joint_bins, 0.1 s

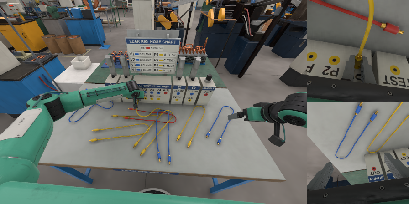R joints 63 88 -62 137 66 -72 53, 470 -384 1048, 50 -1 -87, 0 100 0, 110. L joints 73 32 -89 86 50 -66 63, 734 159 878, 48 0 -88, -1 100 -1, 14. Torso joints 669. Base. Camera 137 5 1461, 70 5 -71, 7 -100 0

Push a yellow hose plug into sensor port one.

128 128 128 128 128 128 128 255 128 128 128 127 128 128 128 0 128 128 128 128
